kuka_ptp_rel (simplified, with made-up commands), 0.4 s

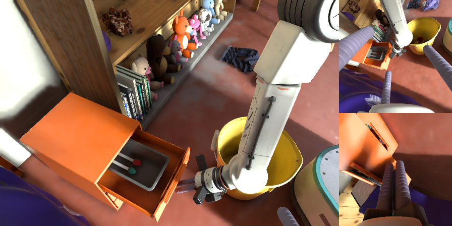R joints 107 9 15 102 20 53 51, 672 -248 237, 65 -25 -72, -67 26 -69, 8. L joints 130 24 28 100 51 -60 60, 569 -20 558, -16 -88 -44, -93 29 -23, 116. Torso joints 243. Camera 744 -20 940, -13 -60 -79, -97 24 -3

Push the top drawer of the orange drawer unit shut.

R: PTP_REL {A1 -2.20, A2 4.57, A3 -1.50, A4 -11.80, A5 3.80, A6 -11.57, A7 -4.10}
R: GRIP(0.2)
